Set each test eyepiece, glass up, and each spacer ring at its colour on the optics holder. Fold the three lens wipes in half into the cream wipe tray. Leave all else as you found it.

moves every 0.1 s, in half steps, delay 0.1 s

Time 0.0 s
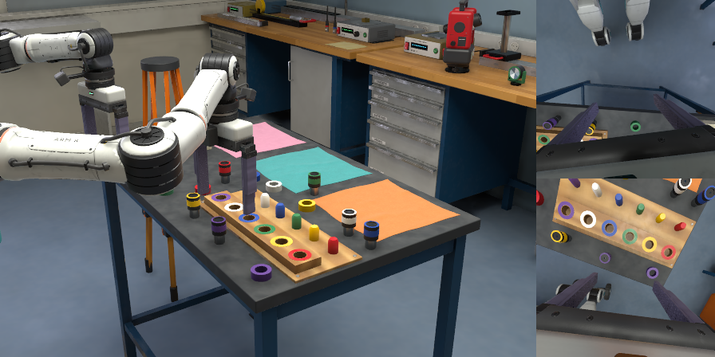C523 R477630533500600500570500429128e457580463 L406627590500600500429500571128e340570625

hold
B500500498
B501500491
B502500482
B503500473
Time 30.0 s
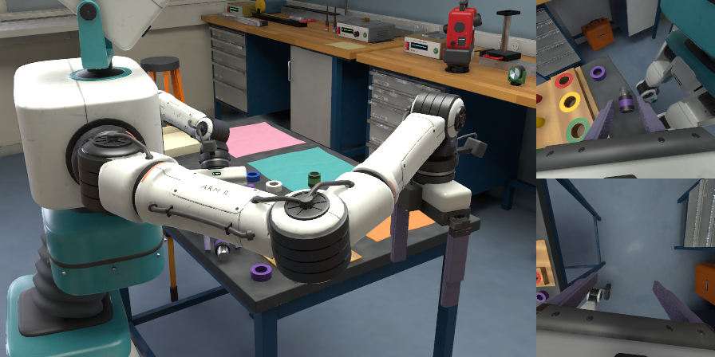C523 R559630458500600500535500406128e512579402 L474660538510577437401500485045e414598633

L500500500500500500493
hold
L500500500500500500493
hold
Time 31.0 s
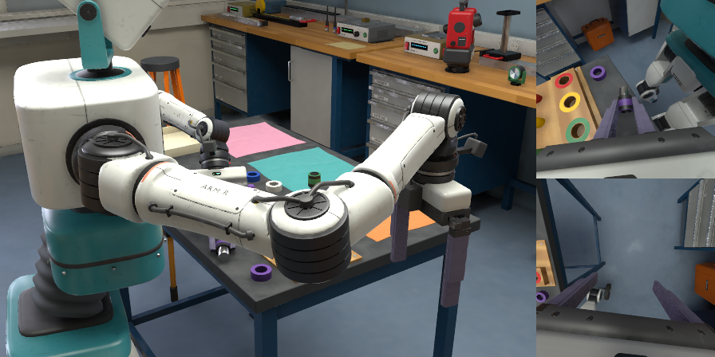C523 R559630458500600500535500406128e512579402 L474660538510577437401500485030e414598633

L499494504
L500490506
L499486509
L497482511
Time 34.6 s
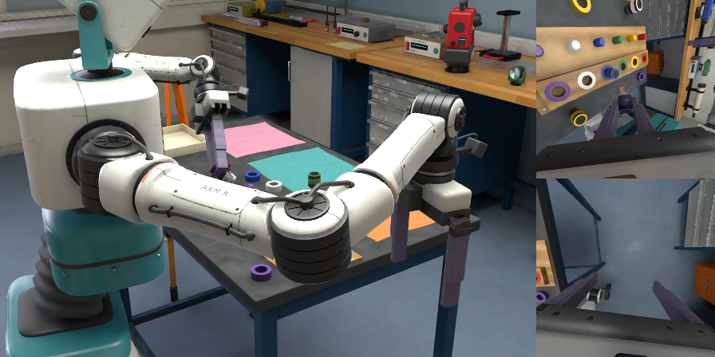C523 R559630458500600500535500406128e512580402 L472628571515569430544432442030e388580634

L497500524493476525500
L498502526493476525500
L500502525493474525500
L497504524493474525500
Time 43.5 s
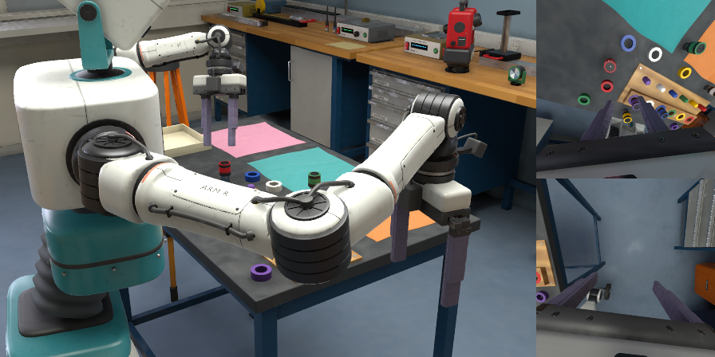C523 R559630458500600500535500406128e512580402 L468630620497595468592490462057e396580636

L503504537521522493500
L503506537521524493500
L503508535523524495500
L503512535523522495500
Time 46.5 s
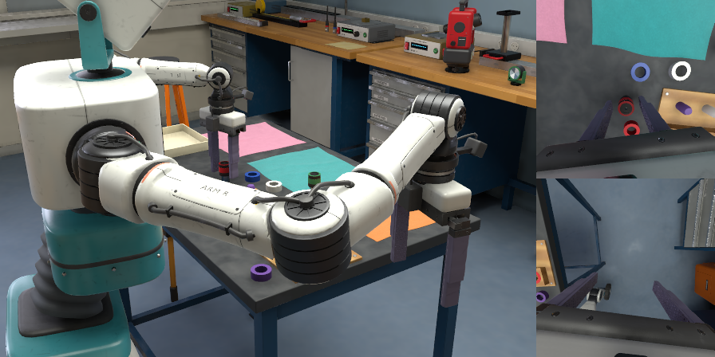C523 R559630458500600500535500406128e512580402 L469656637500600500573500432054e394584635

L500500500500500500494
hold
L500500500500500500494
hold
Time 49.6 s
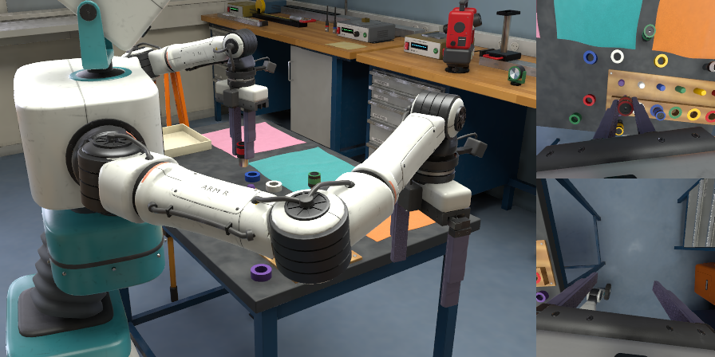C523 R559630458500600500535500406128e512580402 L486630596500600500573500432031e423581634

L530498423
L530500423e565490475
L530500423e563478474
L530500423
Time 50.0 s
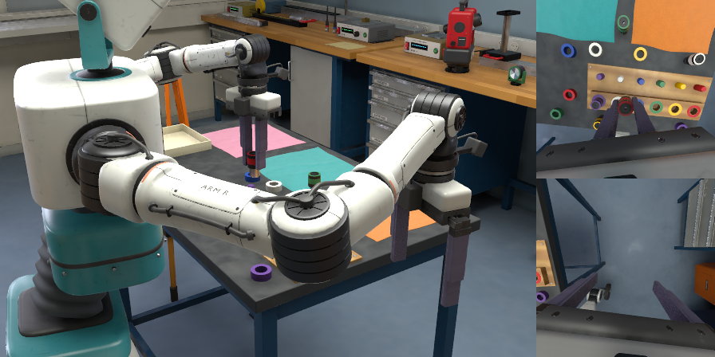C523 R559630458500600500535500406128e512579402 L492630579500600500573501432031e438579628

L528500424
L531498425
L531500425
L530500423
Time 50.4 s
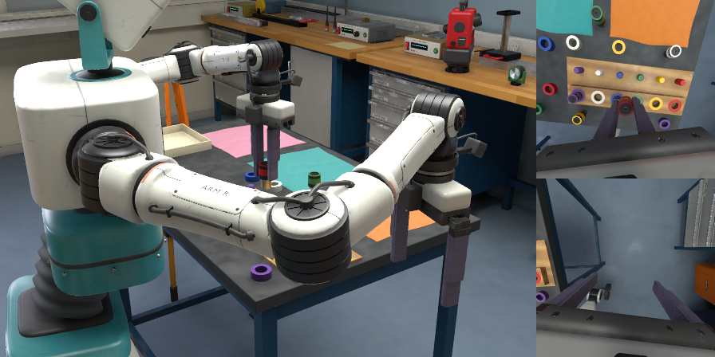C523 R559630458500600500535500406128e512580402 L499630563499600500573501432031e453578619

L530500423
L530498423
L530498423
L531500425
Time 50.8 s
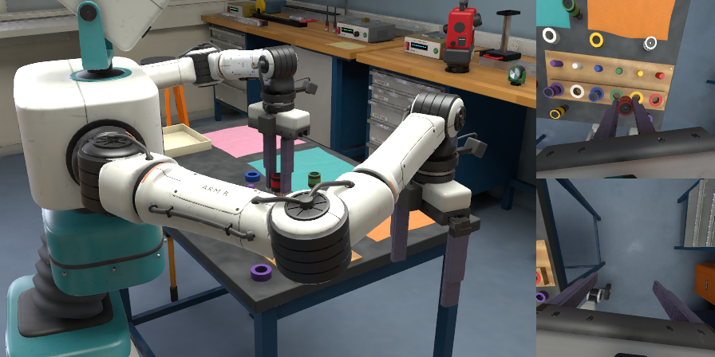C523 R559630458500600500535500406128e512580402 L506630546499600500573501432031e465577607

L531500425
L531502425
L528516430
L523534440
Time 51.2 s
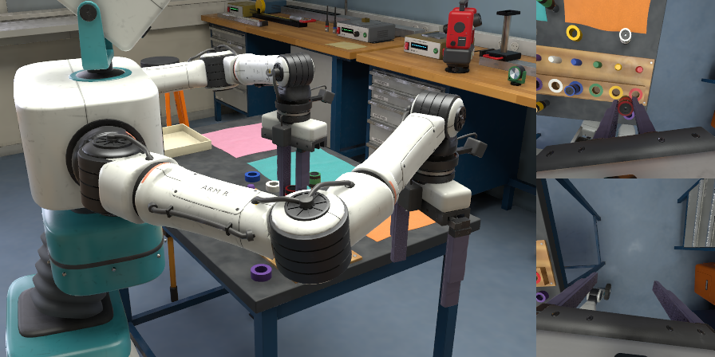C523 R559630458500600500535500406128e512580402 L513631529499600500573501432031e474577592

L513548462
L506552486
L501542497
L498530501
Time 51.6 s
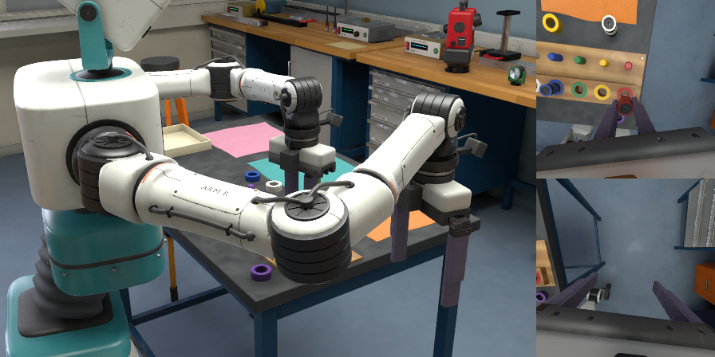C523 R559630458500600500535500406128e512580402 L515642524500600500573500432031e476582588

L500514500
L500504500
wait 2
L498502501
L498506501
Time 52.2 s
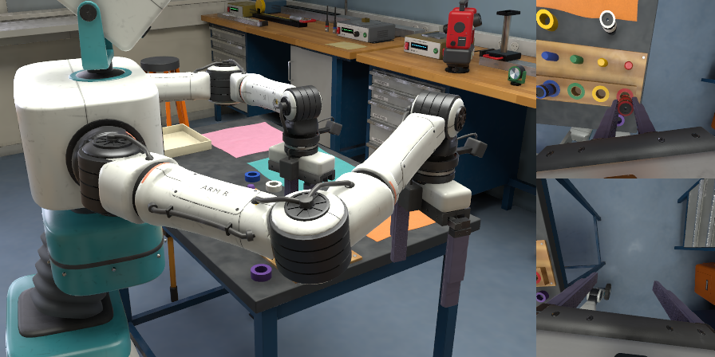C523 R559630458500600500535500406128e512580402 L515644524500600500573500432031e476583588

L500508500
L500508500
L500508500
L500508500
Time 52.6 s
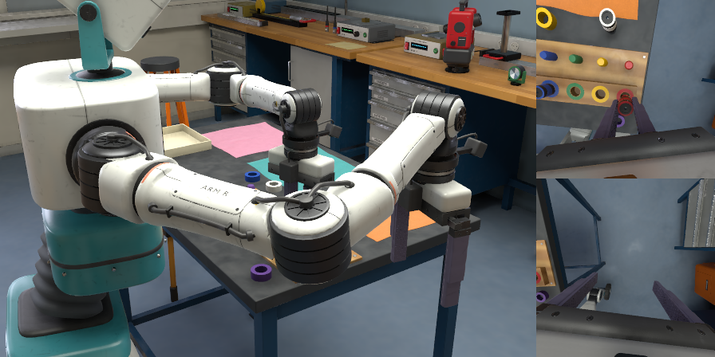C523 R559630458500600500535500406128e512580402 L515646524500600500573500432031e476584589

L500508500
L500510500
L500510500
L498510501
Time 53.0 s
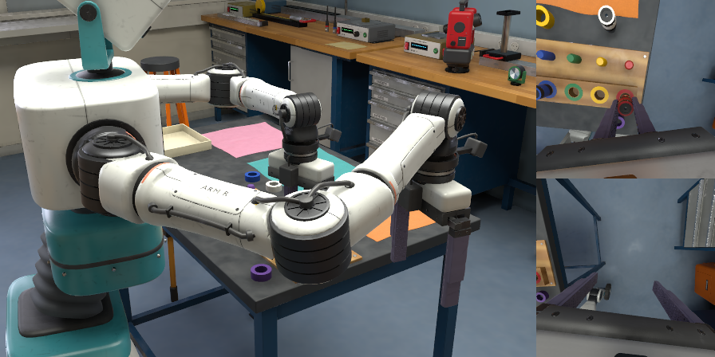C523 R559630458500600500535500406128e512580402 L515648524500600500573500432031e476585589

L498510501
L500510500
L500508500
L500508500
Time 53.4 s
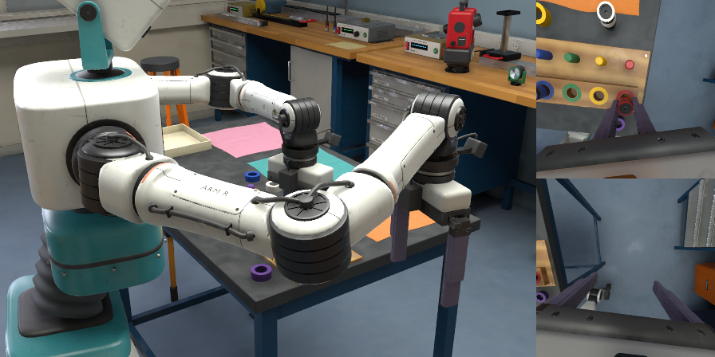C523 R559630458500600500535500406128e512580402 L514650524500600500573500432031e476586589

L500510500
L500510500
L500510500
L500510500
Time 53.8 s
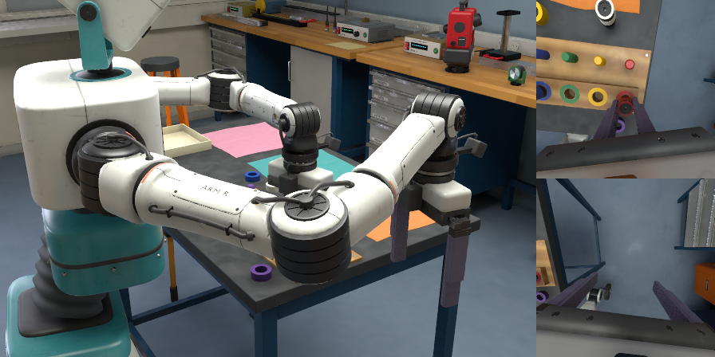C523 R559630458500600500535500406128e512580402 L514652524500600500573500432031e475587589

L500508500
L500508500
L500510500
L500510500
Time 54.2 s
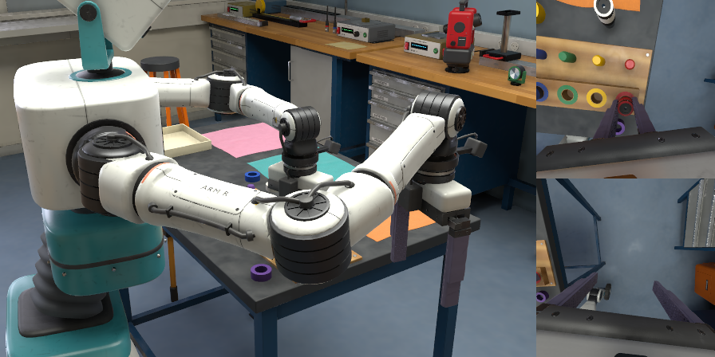C523 R559630458500600500535500406128e512580402 L514654524500600500573500432031e475588589

L500500500
hold
hold
hold
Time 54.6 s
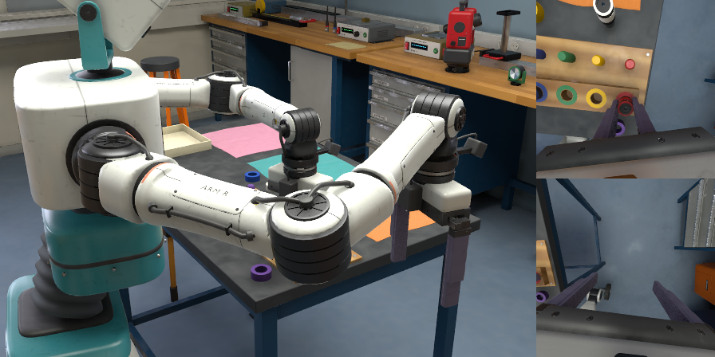C523 R559630458500600500535500406128e512580402 L514654524500600500573500432031e475588589

hold
hold
L500500500500500500519
hold
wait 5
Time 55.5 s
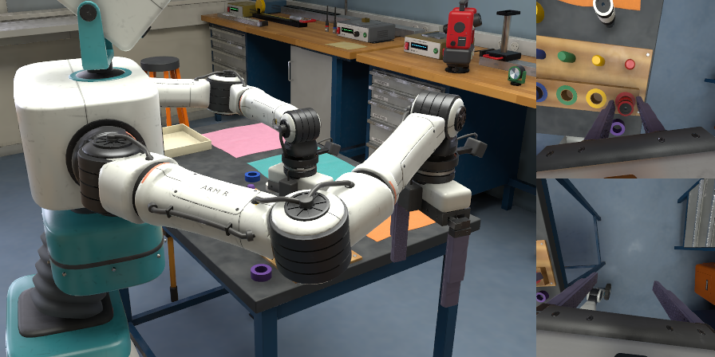C523 R559630458500600500535500406128e512580402 L514654524500600500573500432050e475588589

hold
L500490500
L500478500
L500462500
L500450500
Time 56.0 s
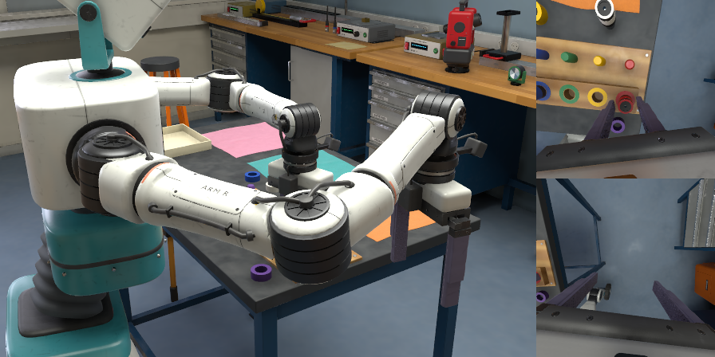C523 R559630458500600500535500406128e512580402 L514651524500600500573500432050e475587589

L503438503
L509434510500500500503
L523448526
L537470543500500500505
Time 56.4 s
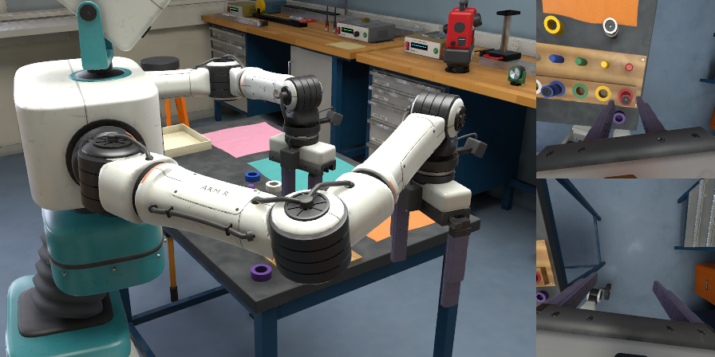C523 R559630458500600500535500406128e512580402 L517637527500600500573500432050e476579589

L544488553
L550496557
L550498557
L550500557500500500503
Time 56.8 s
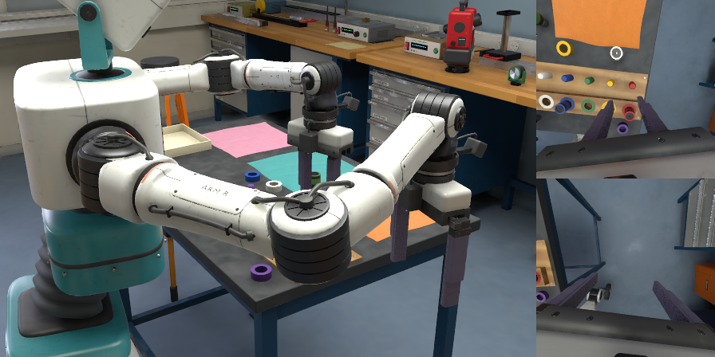C523 R559630458500600500535500406128e512580402 L527635540500600499573500432055e474578592

L549502556
L547502556
L547502556
L547506554
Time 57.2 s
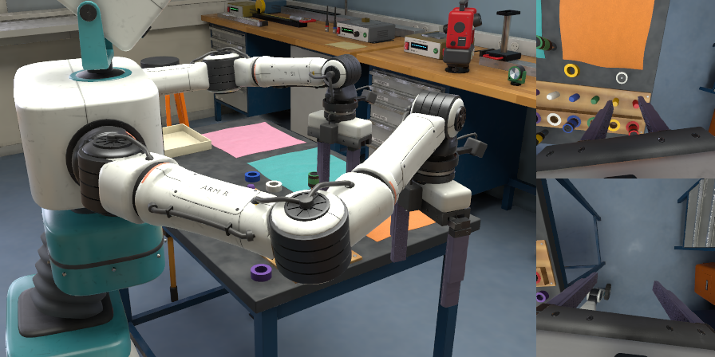C523 R559630458500600500535500406128e512580402 L538635552499600499573500432058e475577592

L537520543
L524532528
L513532513
L505524503
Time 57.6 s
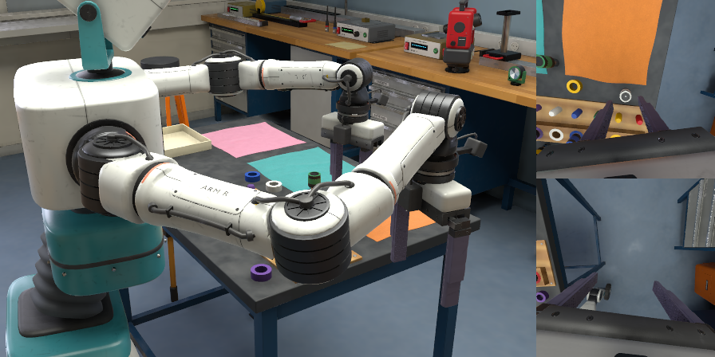C523 R559630458500600500535500406128e512580402 L543641559499600499573500432058e475579590

L500514500
hold
hold
hold
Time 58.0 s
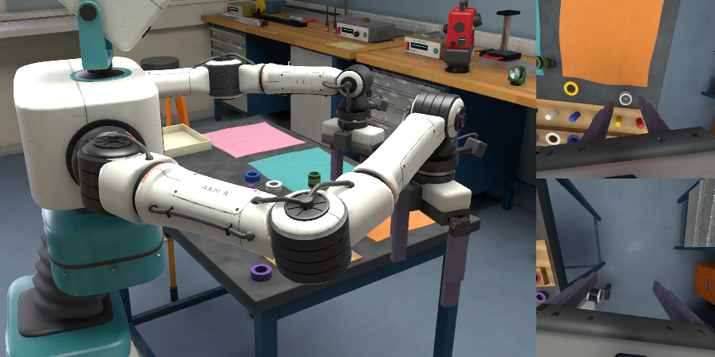C523 R559630458500600500535500406128e512580402 L543642559500600499573500432058e475580590

L502508499
L500518500
L500530500
L500538500
L499544498
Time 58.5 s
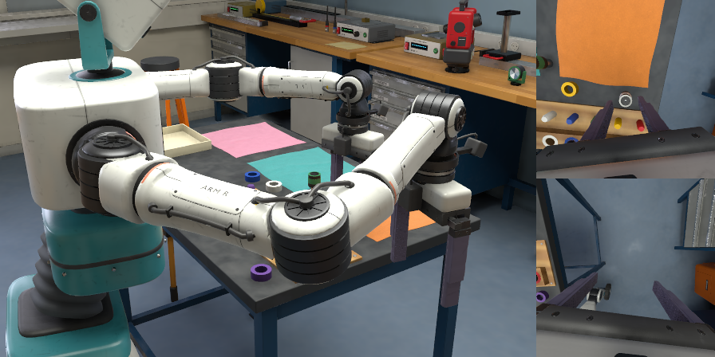C523 R559630458500600500535500406128e512580402 L544647559500600500573500432058e475583590

L497544499
L500532500
L501522502
L500510500
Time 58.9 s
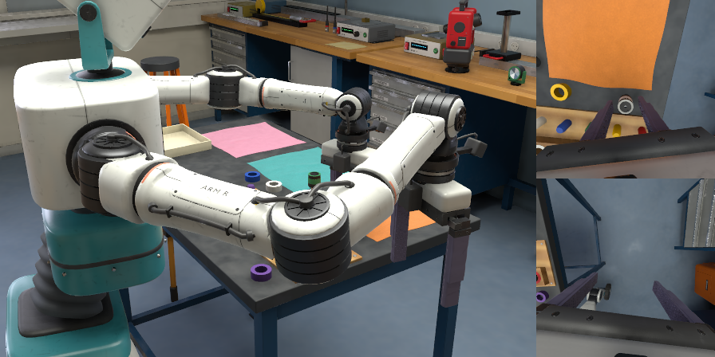C523 R559630458500600500535500406128e512580402 L543656559500600499573500432058e475587590

L500504500
hold
L500500500
L500500500500500500494
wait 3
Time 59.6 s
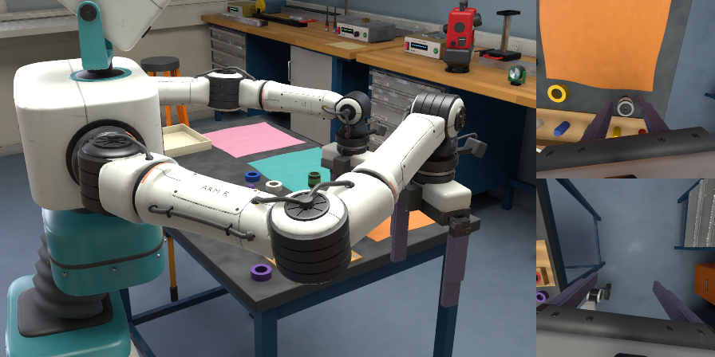C523 R559630458500600500535500406128e512580402 L543657559500600500573500432058e475587590

L500500500500500500494
hold
L500500500500500500494
hold
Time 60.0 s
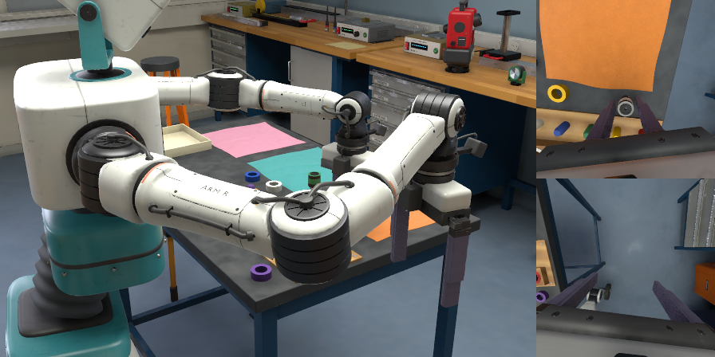C523 R559630458500600500535500406128e512580402 L543657559500600500573500432040e475587590

L500500500500500500494
hold
L500500500500500500494
hold
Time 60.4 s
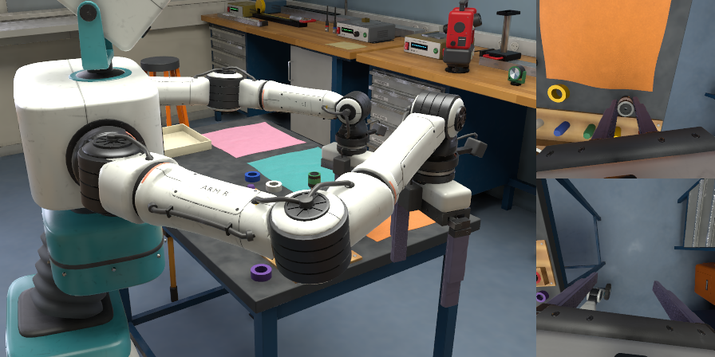C523 R559630458500600500535500406128e512580402 L543656559500600500573500432031e475587590

L500500500500500500494
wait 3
L500488500
L500474500
L500456500
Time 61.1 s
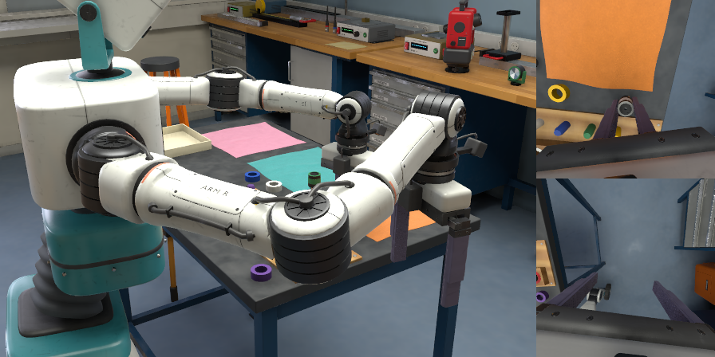C523 R559630458500600500535500406128e512580402 L543655559500600500573500432031e475586590

L500442500
L500428500
L496420499
L481424506
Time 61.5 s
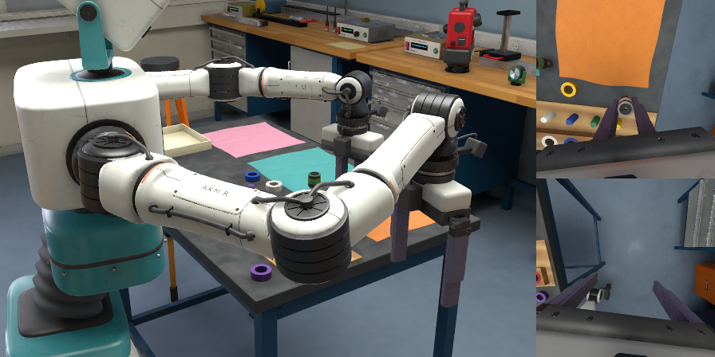C523 R559630458500600500535500406128e512580402 L543641559500600500573500432031e475578591

L464438514
L442464523
L427486528
L421498529
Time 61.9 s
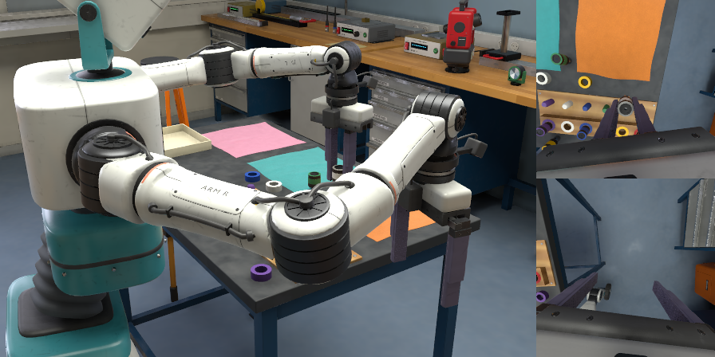C523 R559630458500600500535500406128e512580402 L534630563501600500573499432031e468575603

L419500530
L419502530
L421502528
L421500528
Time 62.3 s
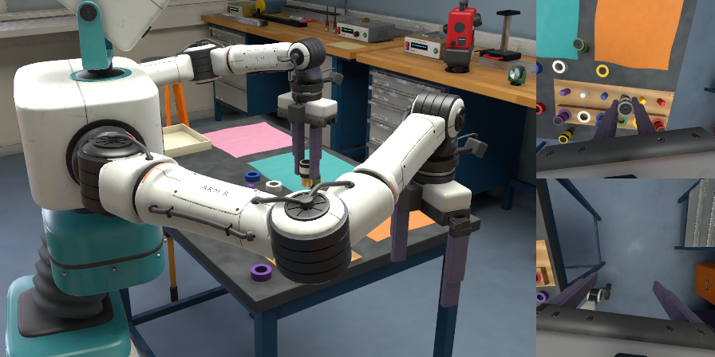C523 R559630458500600500535500406128e512580402 L516630569501600500573499432031e456576616

L421500529
L419502530
L419502530
L421500529
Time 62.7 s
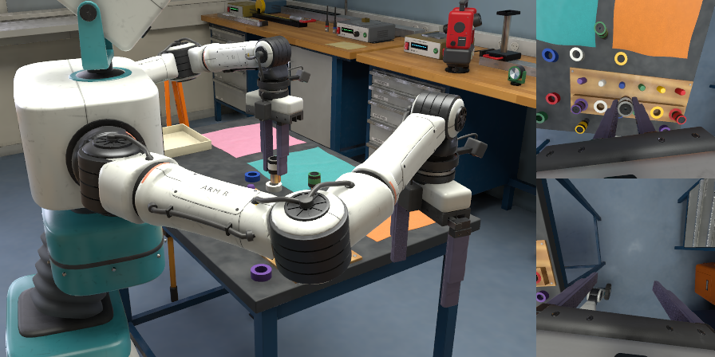C523 R559630458500600500535500406128e512580402 L498630575501600500573499432031e442578627

L421504529
L427518528
L438534522
L462550512501500502500
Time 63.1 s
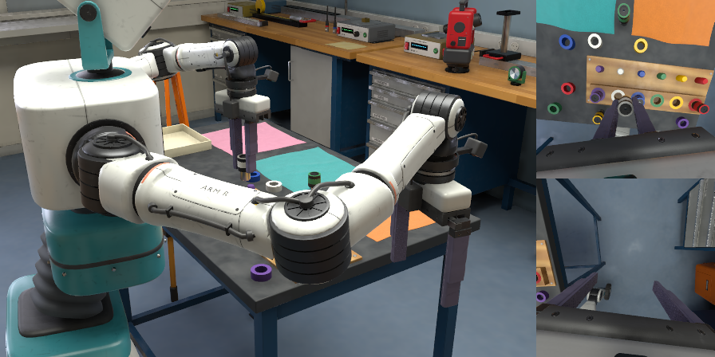C523 R559630458500600500535500406128e512580402 L482632581501600500573499432031e427580633

L487556504
L498546501
L500530500
L500514500
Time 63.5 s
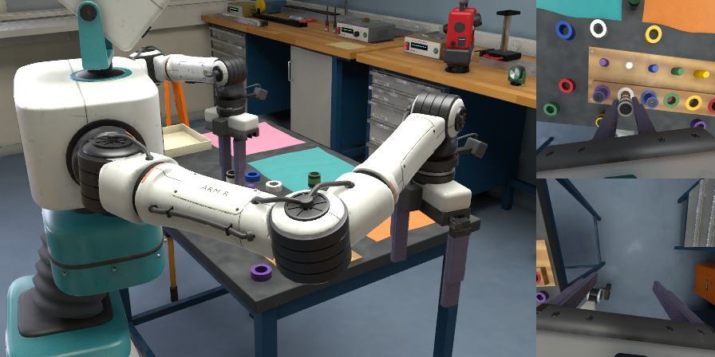C523 R559630458500600500535500406128e512580402 L478643582500600500573500432031e424584633

L500504500
hold
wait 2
L500502500
L501506502
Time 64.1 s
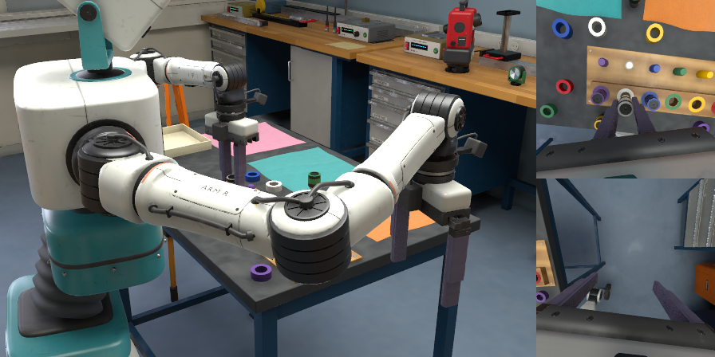C523 R559630458500600500535500406128e512580402 L478644582500600500573500432031e424584633

L501508502
L500506500
L500506500
L502508499
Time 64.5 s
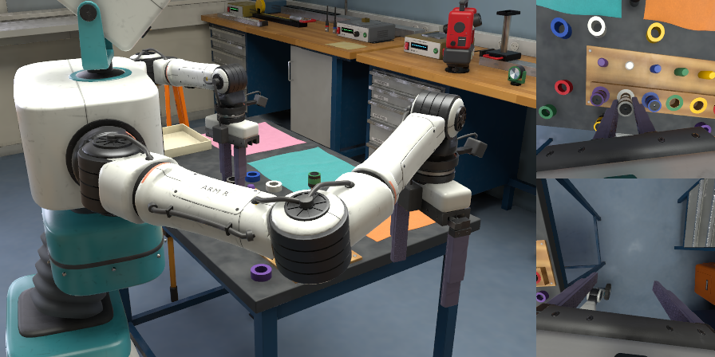C523 R559630458500600500535500406128e512580402 L478646582500600500573500432031e424585633

L502508499
L500508500
L500510500
L500510500
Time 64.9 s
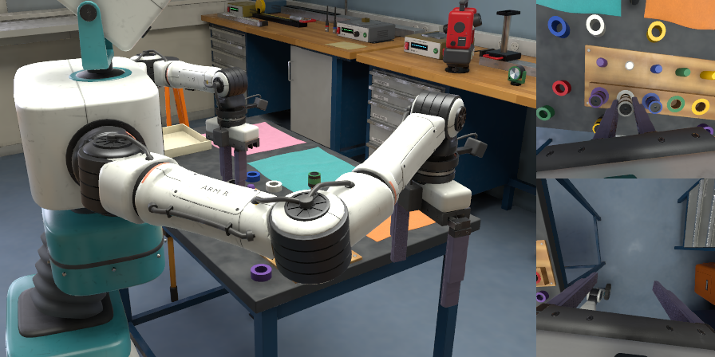C523 R559630458500600500535500406128e512580402 L479648582500600500573500432031e424585633

L500510500
L500510500
L500508500
L500508500
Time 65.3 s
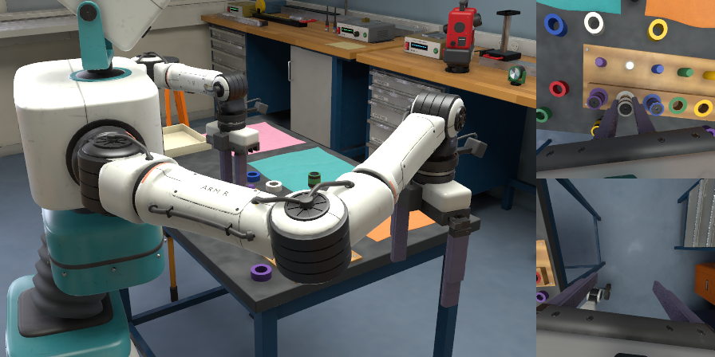C523 R559630458500600500535500406128e512580402 L479650582500600500573500432031e424586633

L500510500
L500510500
L500510500
L500510500
